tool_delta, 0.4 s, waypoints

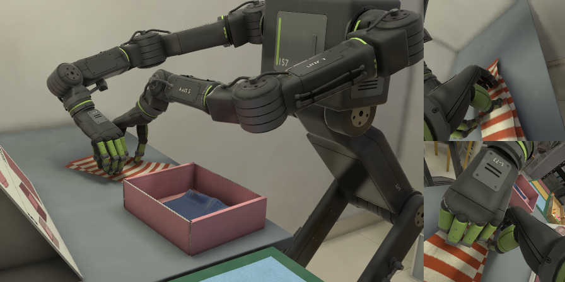R -230 411 1070, 3 100 1, 86 -2 -50, 36, tips 15 21 124, 21 73 125, 4 72 125, -12 73 122, -27 75 109. L -198 414 1145, -9 99 -9, 86 3 -51, 36, tips 15 -22 124, 21 -73 125, 4 -72 125, -12 -73 122, -28 -74 109. Base. Camera 438, 1 31 95, 100 -3 0

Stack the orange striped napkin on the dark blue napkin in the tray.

R500500509500500500499t500500500i500500500m500500500r500500500l500500500 L500500508500500500499t500500500i500500500m500500500r500501500l500500500 B500500500
